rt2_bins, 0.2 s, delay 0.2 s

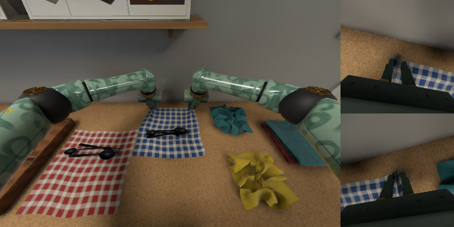R 662 -121 842, 30 1 -95, -1 -100 -1, 20. L 663 97 843, 30 0 -95, 0 -100 0, 20. Base. Head 0 46. Camera 194 0 1267, 70 0 -72, 0 -100 0

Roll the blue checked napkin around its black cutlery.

0 128 126 128 128 128 128 185 127 130 128 128 128 128 185 128 128 128 128 128
